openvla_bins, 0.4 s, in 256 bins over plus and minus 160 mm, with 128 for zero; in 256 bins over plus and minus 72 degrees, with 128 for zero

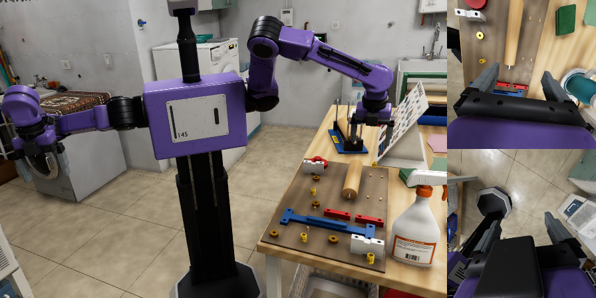R -504 71 890, 8 91 42, -98 16 -14, 94. L 472 -32 1001, 18 80 58, 89 12 -44, 89. Base. Camera 661, -9 -91 -42

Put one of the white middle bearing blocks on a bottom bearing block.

128 128 128 128 128 128 255 122 131 114 129 128 128 241 128 128 128
